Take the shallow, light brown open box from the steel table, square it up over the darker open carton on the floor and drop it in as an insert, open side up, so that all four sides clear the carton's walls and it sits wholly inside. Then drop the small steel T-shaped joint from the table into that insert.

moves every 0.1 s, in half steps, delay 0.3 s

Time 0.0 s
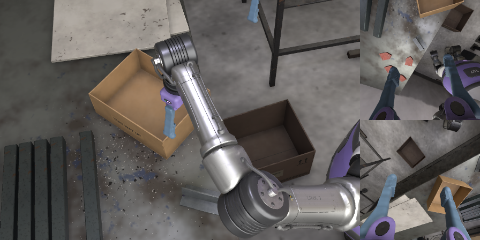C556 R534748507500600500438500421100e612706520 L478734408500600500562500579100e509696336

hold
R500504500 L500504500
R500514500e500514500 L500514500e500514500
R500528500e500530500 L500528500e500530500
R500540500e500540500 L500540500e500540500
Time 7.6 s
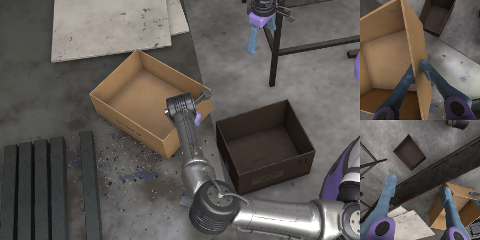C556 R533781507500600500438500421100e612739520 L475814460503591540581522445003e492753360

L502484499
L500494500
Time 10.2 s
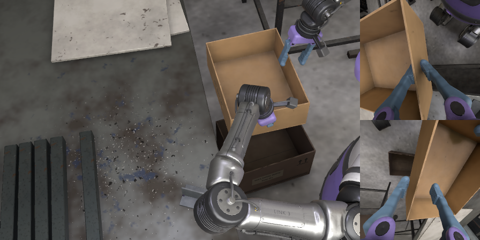C556 R555793492476597495405476481050e640738530 L535802450527591532528525407003e495745356

R502528499
R500522500
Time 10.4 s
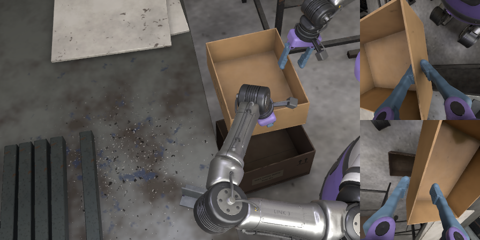C556 R555796492476597496405476482050e640739530 L535802450527591532528525407003e495745356

R500512500
R500504500
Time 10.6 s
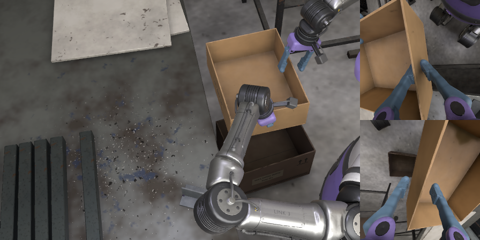C556 R555800492476597495405476482050e640739531 L535802450527591532528525407003e495745356

hold
hold
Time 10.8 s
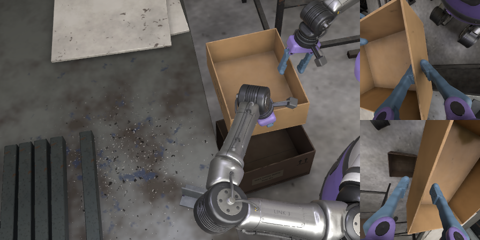C556 R555802492476597495405476481050e639740531 L535802450527591532528525407003e495745356

R500500500500500500460
R500500500500500500460
R500500500500500500460
hold
R500500500500500500465
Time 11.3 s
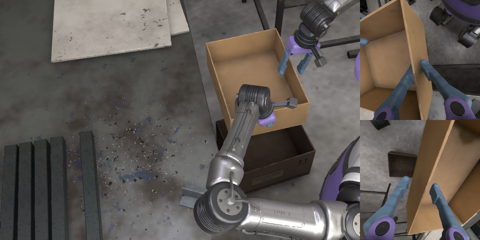C556 R555802492476597495405476481050e639741531 L535802450527591532528525407003e495745356

hold
hold
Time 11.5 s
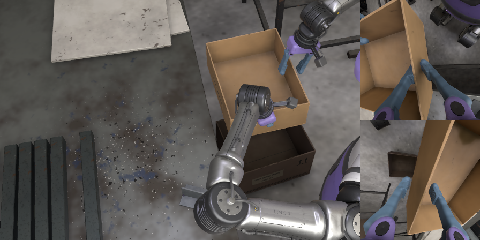C556 R555802492476597495405476481035e639741531 L535802450527591532528525407003e495745356

hold
hold
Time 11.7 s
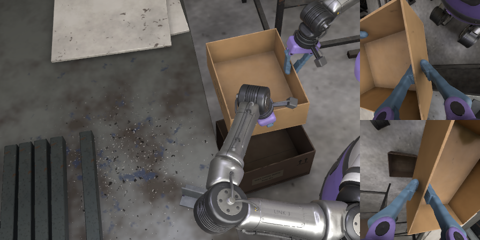C556 R555802492476597495405476481009e639741531 L535802450527591532528525407003e495745356

hold
hold
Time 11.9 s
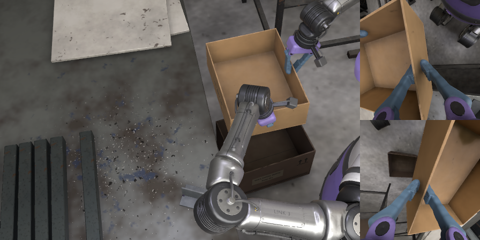C556 R555802492476597495405476481004e639741531 L535802450527591532528525407003e495745356

hold
L500500500500500500540
L500500500500500500540
L500500500502500499540
L500500500502500499523
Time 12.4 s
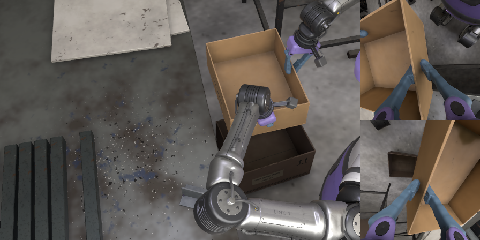C556 R555802492476597495405476481004e639741531 L535802450527591532528525407003e495745356

hold
L500500500
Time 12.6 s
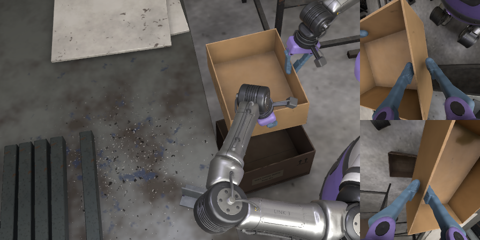C556 R555802492477597495405476481003e639741531 L535802450527591532528525407040e495745356

L500488500
L499464498
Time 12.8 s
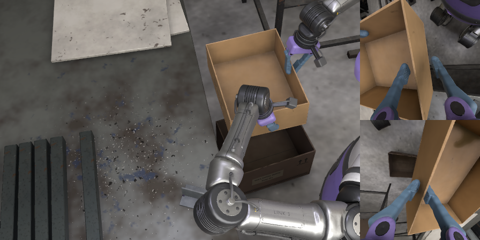C556 R555802492477597495405476481003e639740531 L535802450528590533528525407050e495745356

R508508503501504502500 L493438494499502503500
R520524510501508502500 L484418485496506502500
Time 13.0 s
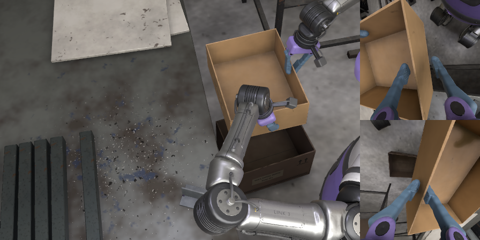C556 R555802492477597495405476481003e639740531 L535802450528590533528525407050e495745356

R533546520499516503500 L466426470494512501500
R544566528498522501500 L441456448493518503500
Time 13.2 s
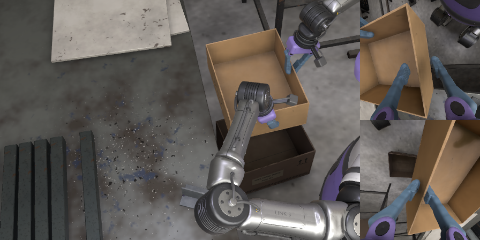C556 R556802492477597496405476482003e639740531 L535796450527590533528525407050e496744355

R546582532500526500500e539528517 L423486434491522504500
R539590532501530502500e526528512 L417504431489524505500
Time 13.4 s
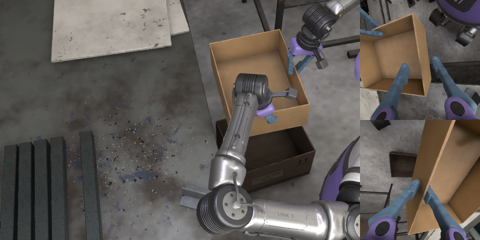C556 R558806494476597497404476486003e641741532 L532787447528591531524524406050e497741354

R531594529501532502500e514536516 L416520429487524506500e498518463
R526598528500534500500e504558522 L419530430487524506500e501512464
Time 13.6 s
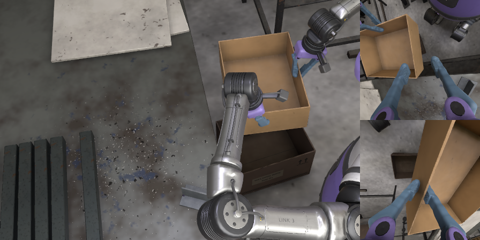C556 R564815497476597499403476495003e645745534 L525783441528592526517522404050e497742349

R518600525501534502500e493564523 L420538432488524508500e504506467
R514600520501534502500e488572521 L420546433488524508500e504508471
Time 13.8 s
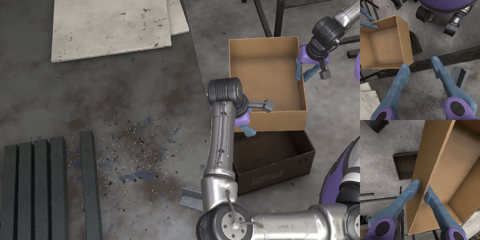C556 R568825501476597502403476507003e648748536 L516784433529594520508518402050e497745344

R508602516501534502500 L426554435488524508500e504506476
R502604514501534502500e472572511 L430562440488522508500e502510481
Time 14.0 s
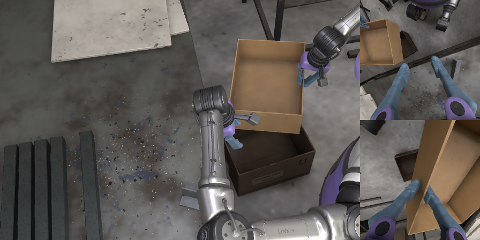C556 R570836504477597506405476520003e648754538 L507788425529595513498514401050e497747340

R496602511501534502500e468580508 L434566445491522509500e503506483
R491602509501534502500 L439568449493520508500e500510487
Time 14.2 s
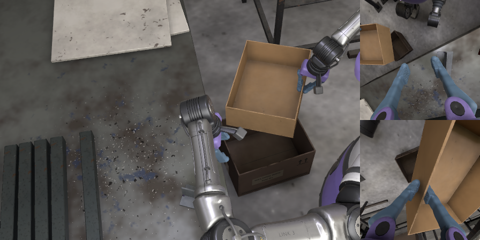C556 R572848506478597509409476533003e647762541 L498793418527596507489510401050e497747336

R488602508501534502500 L449560457493516508500
R485604505503536501500 L464546470494512507500
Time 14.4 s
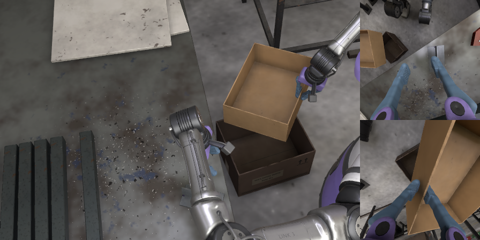C556 R572860507479597512414476545003e643769542 L491800411525597501480506402050e497749334

R479602503504534503500 L479526483497508504500
R478600501502534504500 L492512493
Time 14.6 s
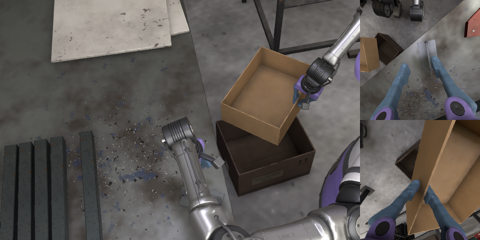C556 R570872508481597515421476556003e638778542 L484808406522597496473503404050e498750332

R477600502501534502500e450572473 L499502498
R474602501501534502500e450568468
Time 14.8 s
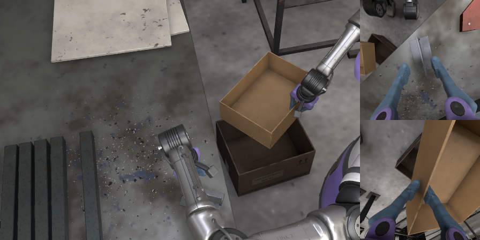C556 R569884509484597518429475566003e633786541 L481812403520598494469500405050e497751332

R474602501503532501500
R476600500503532501500
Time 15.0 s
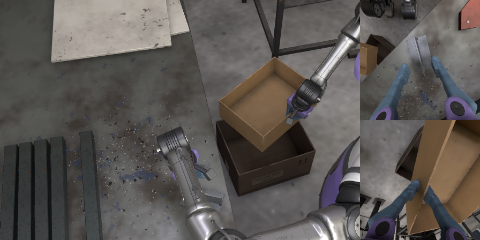C556 R566895509486597521439475575003e628794539 L480813403520598493468500405050e497752331

R475596498501530502500
R478594499501526502500
